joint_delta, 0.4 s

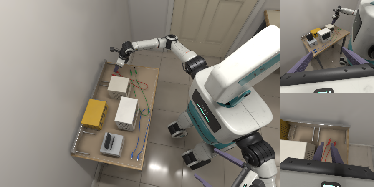R joints -18 69 29 100 -121 79 35, 429 -613 119, 39 -22 -90, -57 -82 -5, 29. L joints 3 57 55 144 -48 93 -4, 248 202 361, 31 -78 -55, -92 -40 4, 128. Torso joints 328. Camera 507 182 1142, -14 -45 -88, -93 38 -4

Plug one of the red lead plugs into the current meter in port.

R782548179342558526520500 L501503499499501499500500 T499
